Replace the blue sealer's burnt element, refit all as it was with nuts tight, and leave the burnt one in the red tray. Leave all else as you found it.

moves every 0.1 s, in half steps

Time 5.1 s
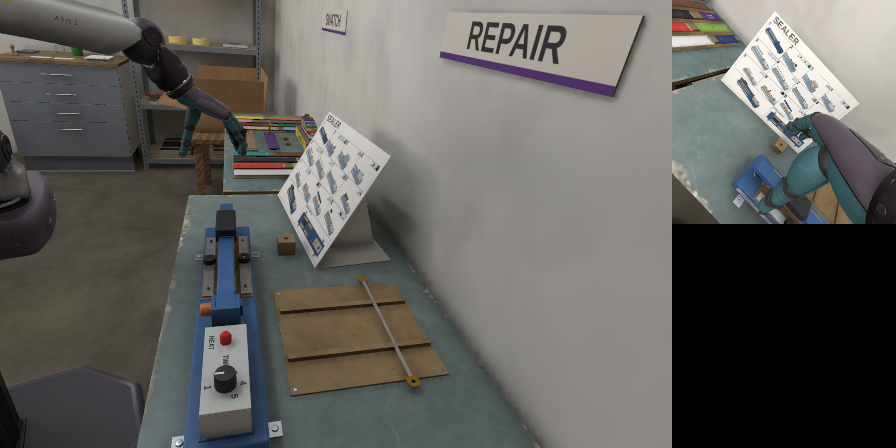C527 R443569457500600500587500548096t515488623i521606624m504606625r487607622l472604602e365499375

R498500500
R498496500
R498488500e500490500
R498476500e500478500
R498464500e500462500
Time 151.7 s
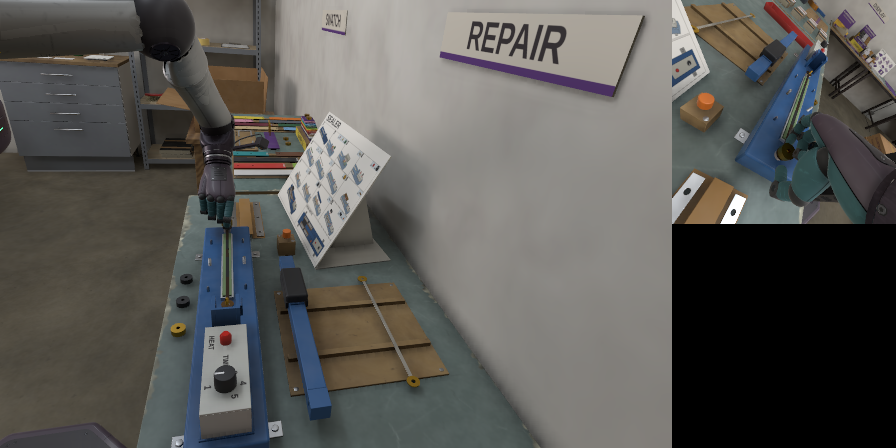C527 R451612453500600500523500403018t516525606i517572608m506543574r490540566l479539560e440508409

R529498486i501496499
R520498451
R503498446
R483498467i500501500
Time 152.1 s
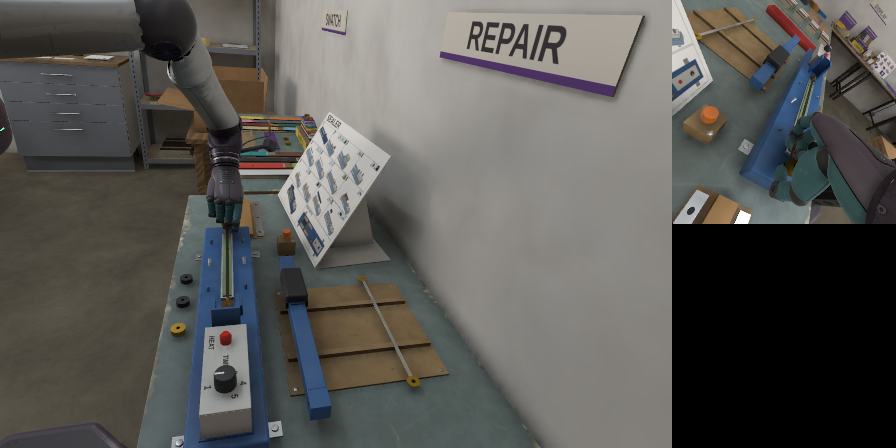C527 R456612449500600500523500403016t517525606i517568607m506543574r490540566l479539560e442507406

R463498490
R453500492
R450500484
R453500480t493503499
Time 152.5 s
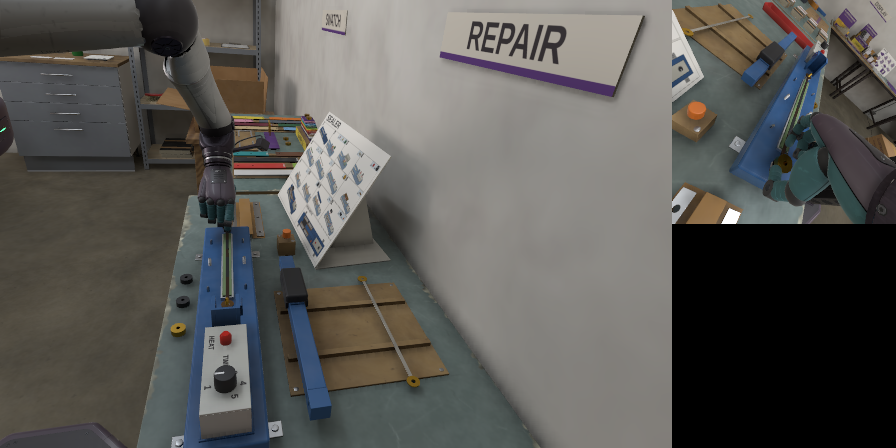C527 R450612449500600500523500403020t523522608i517569607m506543574r490540566l479539560e442506405

R463500506t492505498
R477498539t496504497
R494498550t499501499
R514500529t502499500
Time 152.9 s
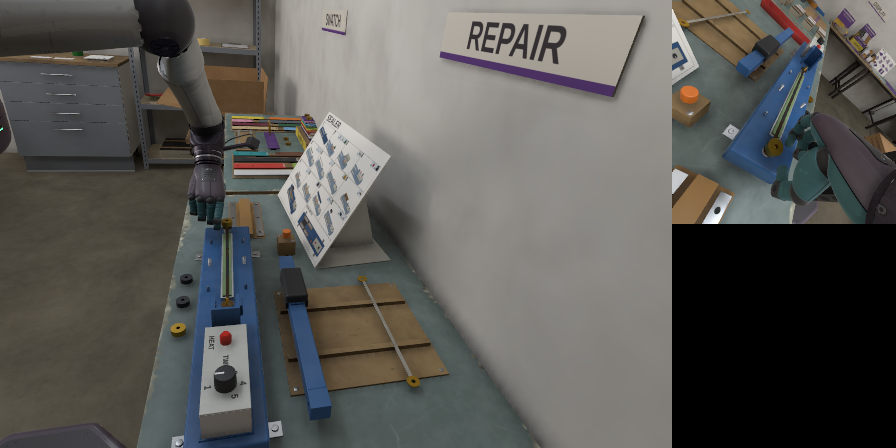C527 R446612452500600500523500403015t515526605i517569607m506543574r490540566l479539560e440507409

R533500507
R542498503
R545498511i500498500
R538498514
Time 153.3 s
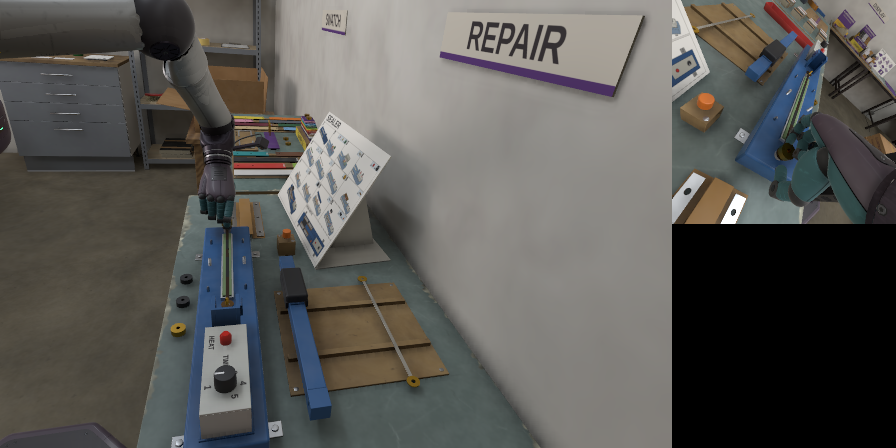C527 R450612453500600500522500403018t517525606i517572608m506543574r490540566l479539560e440508410

R529498484i500495499
R520498451i500498499
R503498446
R483496467i500501500
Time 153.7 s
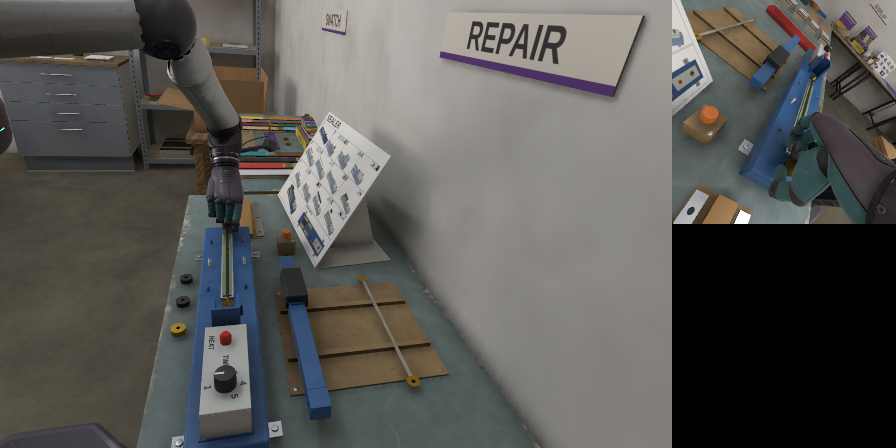C527 R456612450500600500523500403016t517525606i517568607m506543574r490540566l479539560e441507406

R463498490
R455498493e500498498
R450500484t496501500e504500490
R453500480
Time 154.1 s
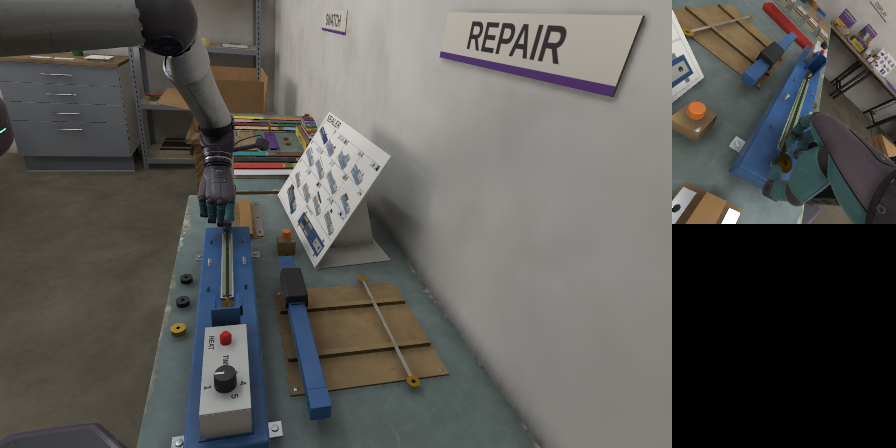C527 R450611449500600500523500403020t523521608i517569607m506543574r490540566l479539560e442506405

R463502504t492504498
R477500539t495505498
R496500548t499502499
R514500529t501500500
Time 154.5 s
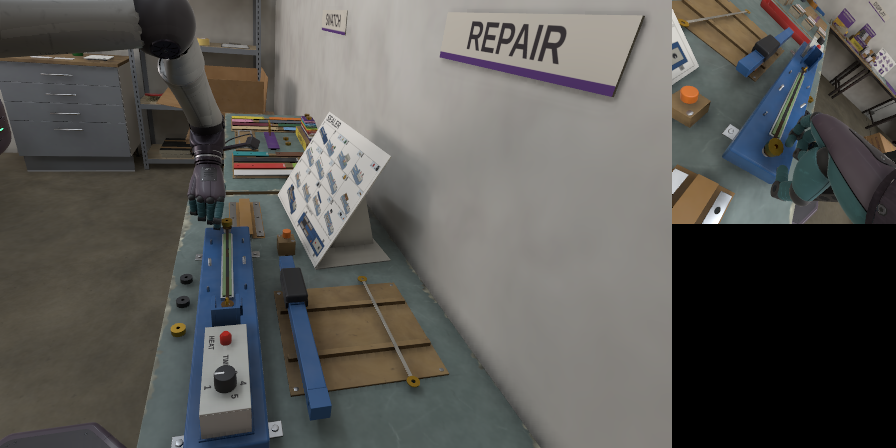C527 R446612452500600500523500403015t515526606i517569607m506543574r490540566l479539560e440507409

R533498507
R542496503
R545496511
R538498514i501497499
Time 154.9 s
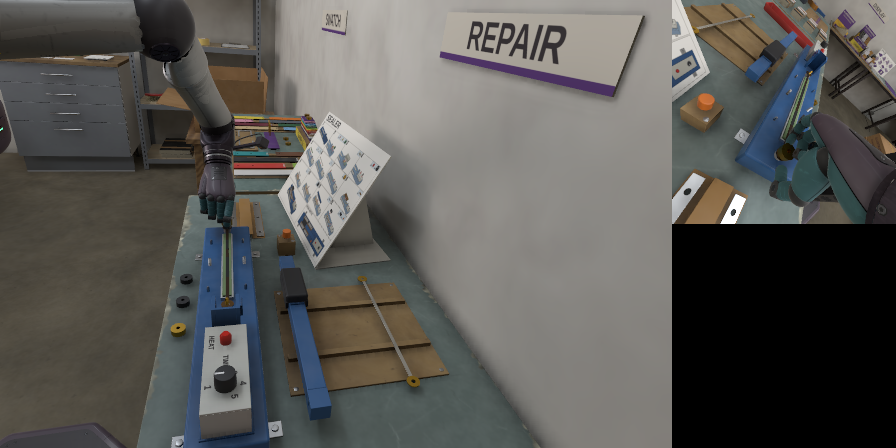C527 R452611453500600500523500403017t517525606i517572608m506543574r490540566l479539560e440508409

R529500484i501496499
R520498451
R503498446i499500500
R483496469
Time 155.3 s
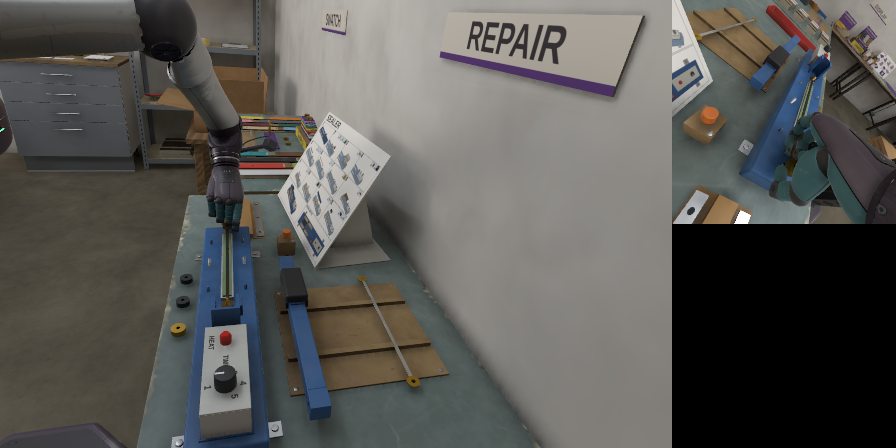C527 R456612449500600500523500403016t517525606i517568607m506543574r490540566l479539560e442507405

R463498490i500501500
R453500492
R450500484
R451500480
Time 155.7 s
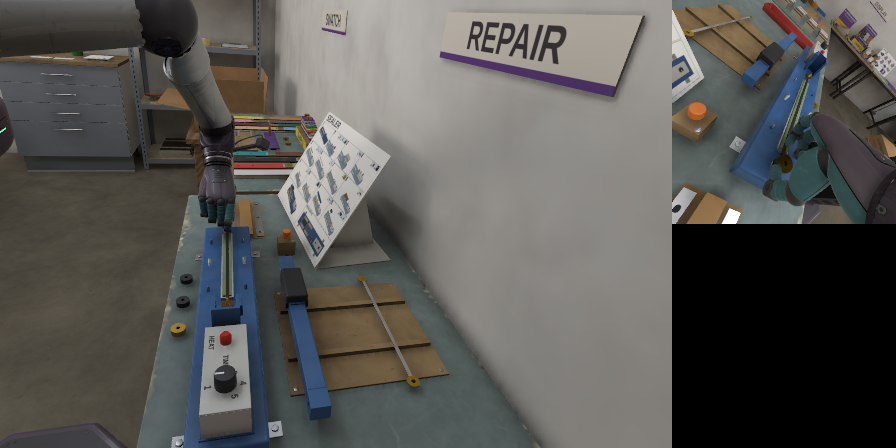C527 R451611449500600501523500403020t523522608i517569607m506543574r490540566l479539560e442506405

R461502504t492504498
R477500539t496504498
R496500548t499501500
R516500529t501500500
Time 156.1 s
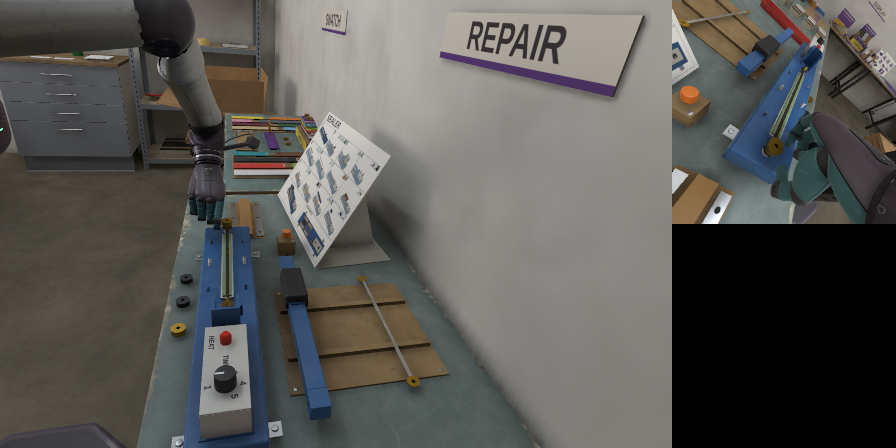C527 R446611452500600500523500403016t515526606i517569607m506543574r490540566l479539560e440507409

R533498507
R538498500
R526498492t501499500i500498500
R505498483i500496500
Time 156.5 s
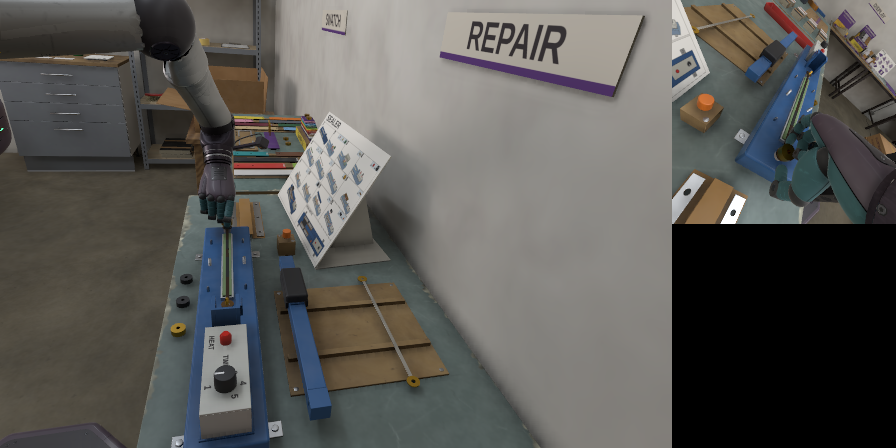C527 R451612453500600500523500403017t517525606i517571608m506543574r490540566l479539560e440508409

R493498479
hold
hold
Ri500501500
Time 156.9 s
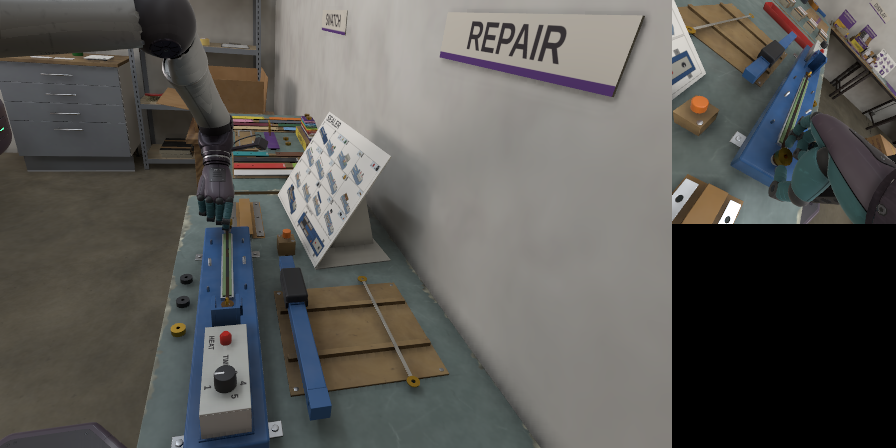C527 R450611451500600500523500403016t517525606i517568608m506543574r490540566l479539560e441507407

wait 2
Rt500504501i500495500
hold
Rt500504500i501495500
Rt500503500i501494500
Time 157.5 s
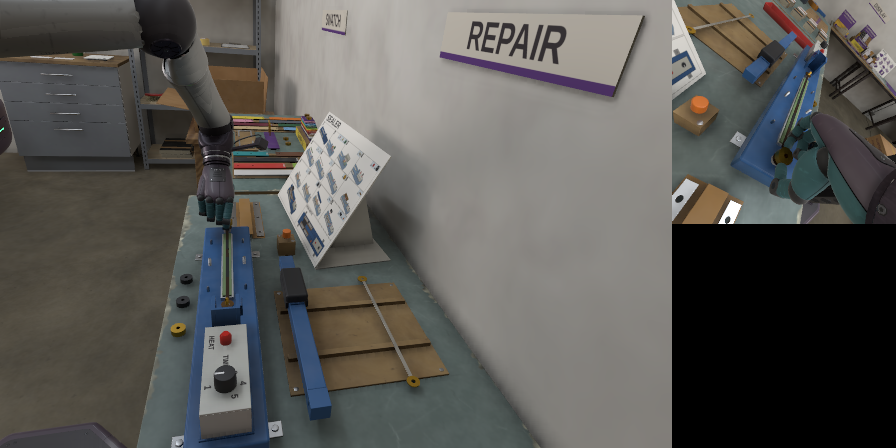C527 R450611451500600500523500403011t517528607i517565608m506543574r490540566l479539560e441507407

Rt500498500
Rt500498499i500499499
Rt500502498i500498498m500500499r500500499l500500499
Rt501506498i501496497m500500497r500500497l500500497
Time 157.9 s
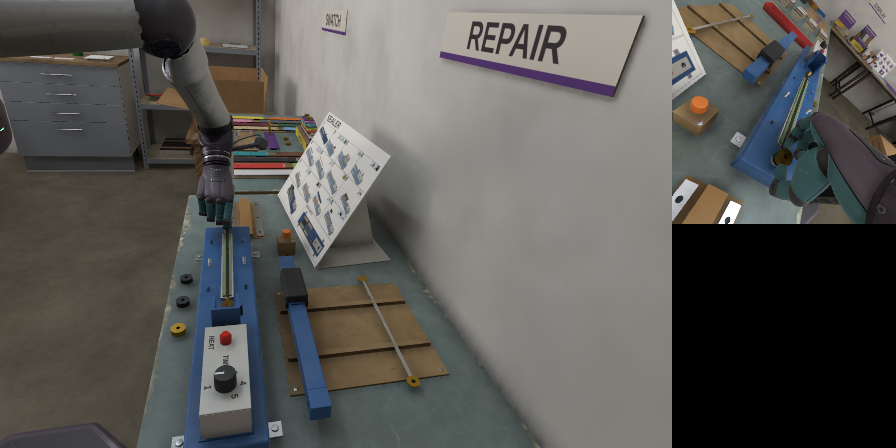C527 R451611451500600500523500403011t517527606i518563608m506543574r490540566l479539560e441507407

R498498498500478500500t501506498
R498496498500436500500t501506498i501493497m500500497r500500497l501500497
R500496498500398500500t500506498m500500497r500500497l501501497
R501494496500376500500m500500497e502444476
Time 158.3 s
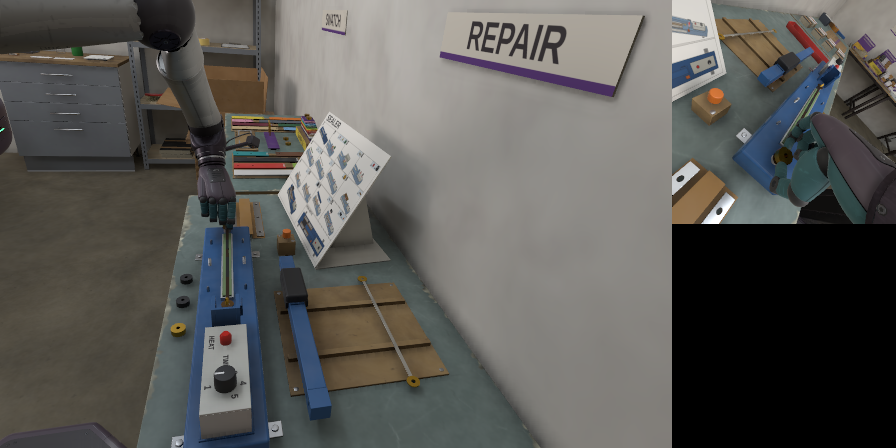C527 R451611451500600500549500413009t518529606i518563608m506543570r490540562l479539556e441503407

R501492496500392500500m500500497r500500497l500500498
R499486496500432500500m500500497r500500497l500500498
R498480498
R498478498m500500497r500501498l500501498
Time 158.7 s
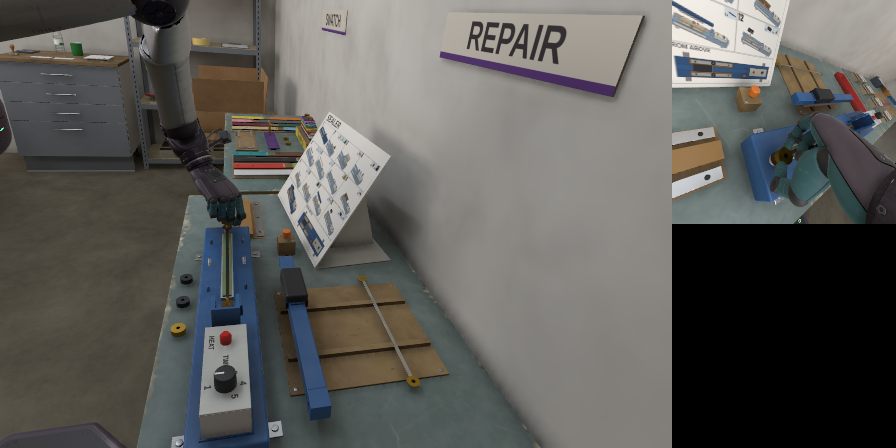C527 R451610450500600499584500445009t518529607i518563608m506543566r491540558l479540553e441496403

R498476500
R498476498
R498480498m500501498r499501499l500501499
hold
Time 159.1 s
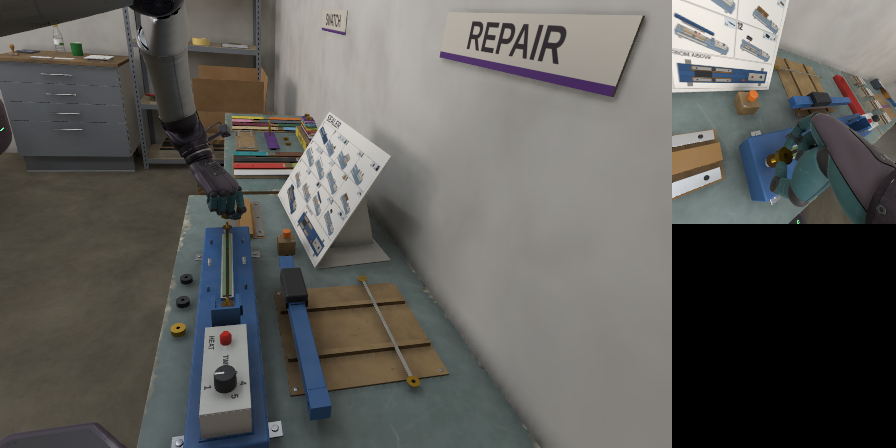C527 R451606450500600500584500445009t518529607i518563608m506544564r490541557l479541552e441493402

R498494498
Rm500501500r500501499
hold
hold
R459490505500528500500
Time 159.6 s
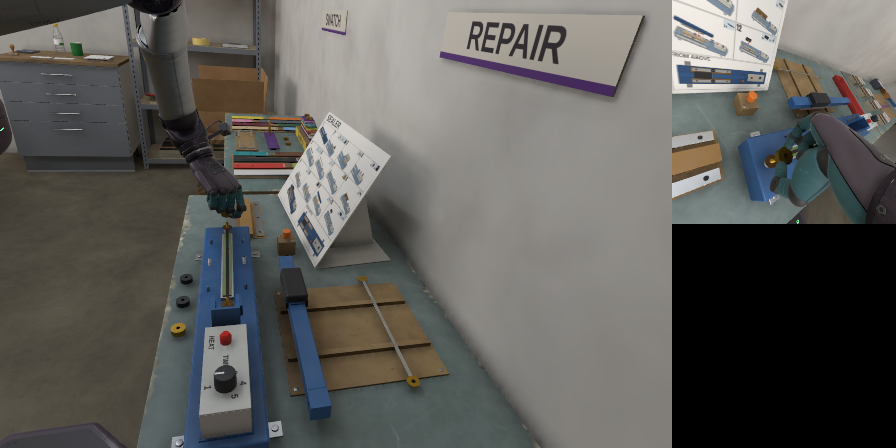C527 R451606450500600500584500445010t518529607i518563608m506545563r490542556l478542551e441493402

R421484514500560500500
R385488522500584498500
R381504523500592498500
R404544517500588500500
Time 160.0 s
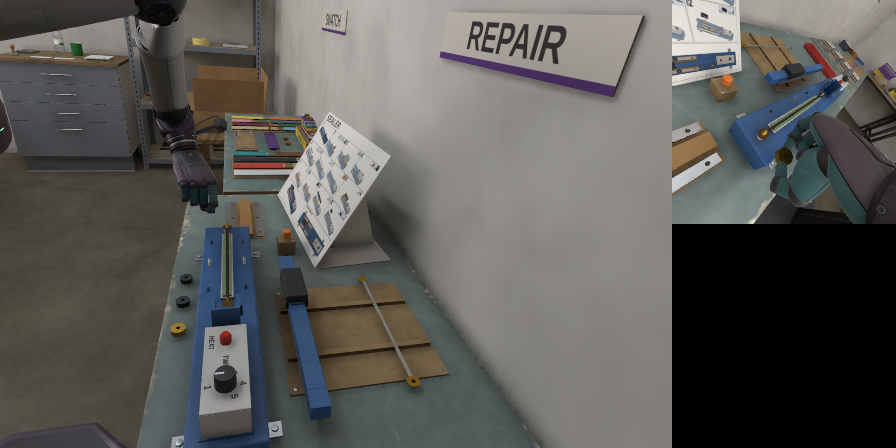C527 R436604454501600500557500418010t518529607i518563608m506545563r490542556l478542551e438497410

R438584510500580500500
R471618503500554502500
R490626498500528500500
R496600497
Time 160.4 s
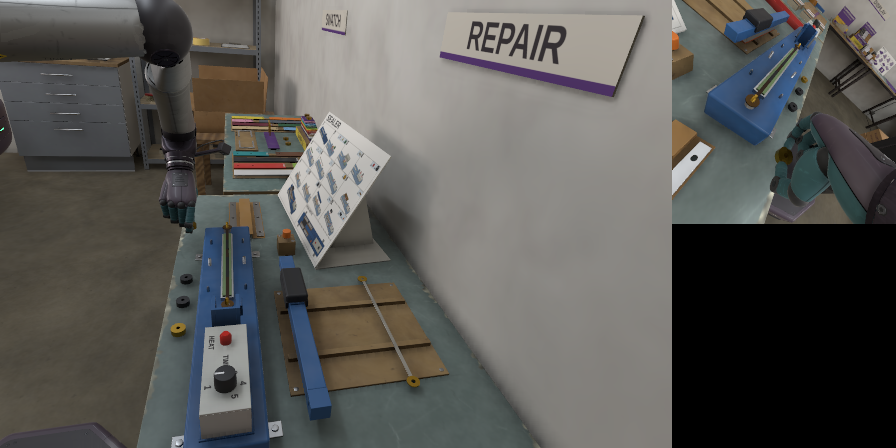C527 R428621455500600500524500403010t518529607i518563608m506545563r490542556l478542551e436513417

R499562496
R498528498
hold
hold
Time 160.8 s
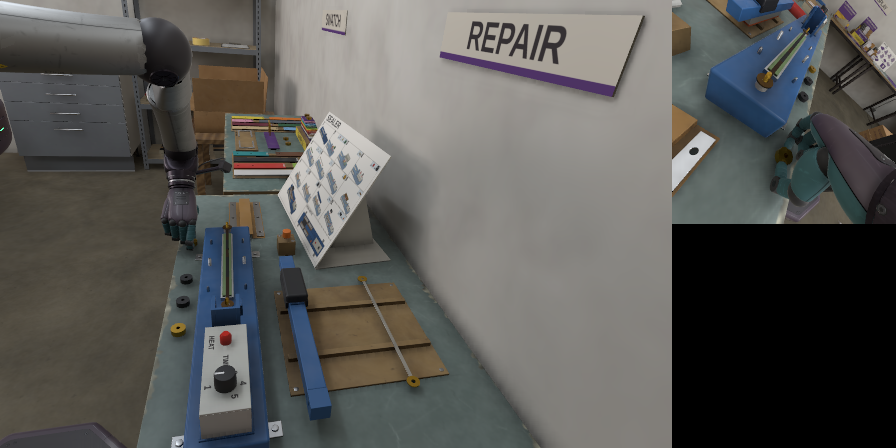C527 R428629455500600500523500403010t518529607i518563608m506545563r490542556l478542551e435519419

hold
hold
hold
R498496498
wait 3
Rt499504498i501494497
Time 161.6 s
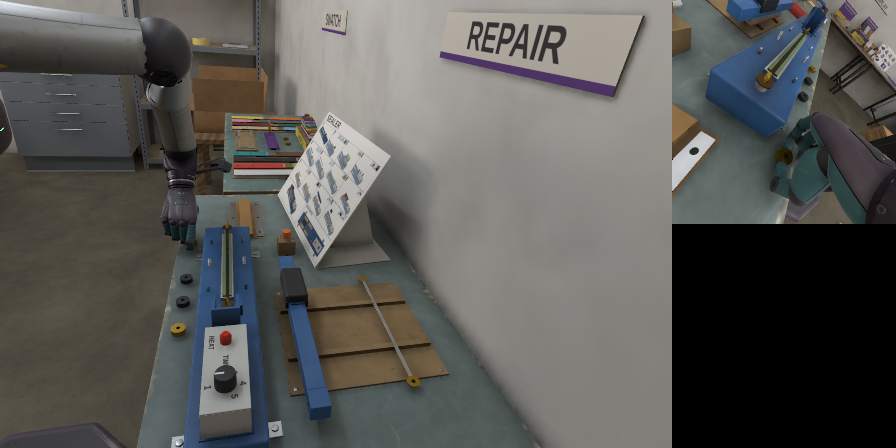C527 R428629455500600500523500403010t518529607i518563608m506545563r490542556l478542551e435519418

Rt500501499i501498499
Rt500499500i500501500
Rt500496501i500503500
Rt500494500i499505499
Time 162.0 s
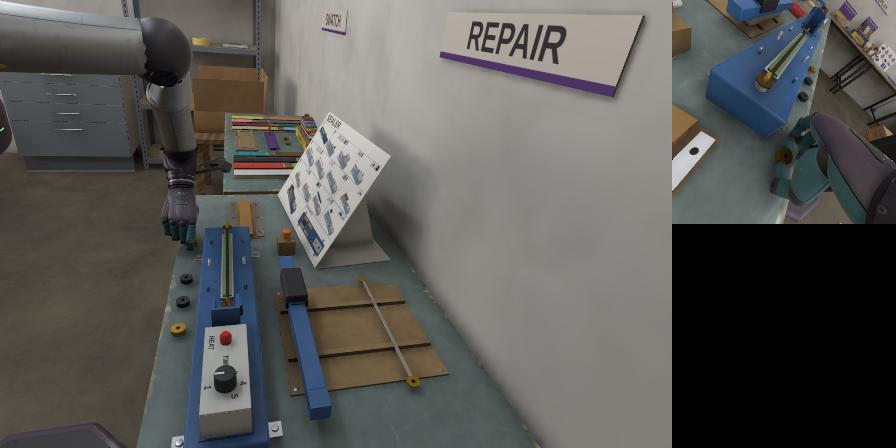C527 R428629455500600500523500403013t518527607i518565608m506545563r490542556l478542551e435519418

Rt499492501i499508499m500499505r500500503l500499501
Rt499497499i499505499m500500506r500499504l500498505
Rm500500506r500500505l500499504
R498494500m500500506r500500504l500499503
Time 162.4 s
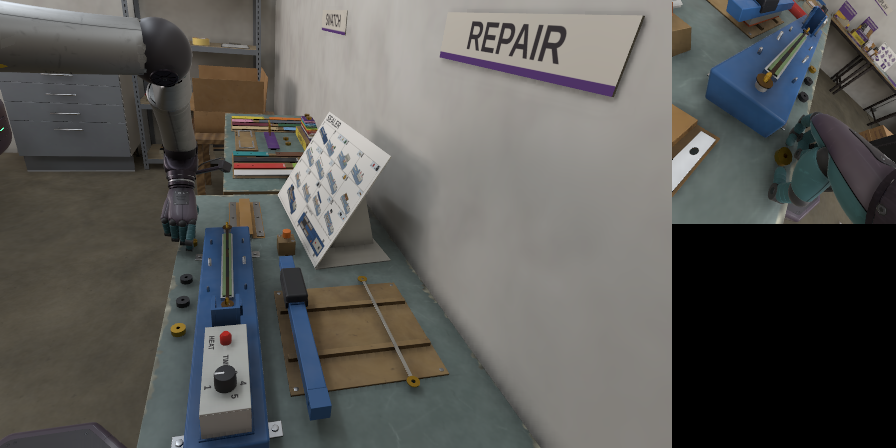C527 R428629455500600500523500403021t517522606i517571607m506545569r490542561l478540555e435519418

R498472500m500499505r500500504l501498503
R498444500r500500502l501499503
R500410498r500500502e514446478
R501396496m500500501e515434472
